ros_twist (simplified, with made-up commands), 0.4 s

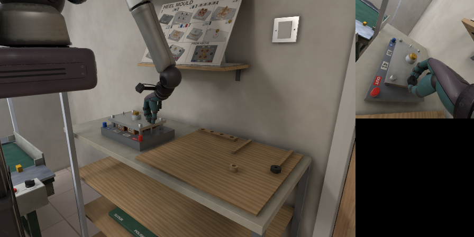R 446 232 106, 2 18 -98, 11 98 18, 24, tips 15 26 124, 24 65 125, 6 65 125, -10 41 65, -21 39 58. Base. Camera -9 -557 380, 58 76 -29, 80 -60 -1

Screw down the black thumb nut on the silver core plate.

twist: {linear: {x: -0.003, y: 0.002, z: 0.000}, angular: {x: 0.00, y: 0.01, z: -1.60}}
gripper: {position: 0.009}
thumb: {thumb_x: 0.002, thumb_y: 0.020, thumb_z: -0.009}
index: {index_x: -0.001, index_y: -0.011, index_z: -0.003}
middle: {middle_x: 0.001, middle_y: -0.005, middle_z: -0.002}
ring: {ring_x: 0.000, ring_y: 0.000, ring_z: -0.006}
little: {little_x: 0.000, little_y: 0.000, little_z: -0.006}
cmd_vel: {linear: {x: 0.000, y: 0.000}, angular: {z: 0.000}}
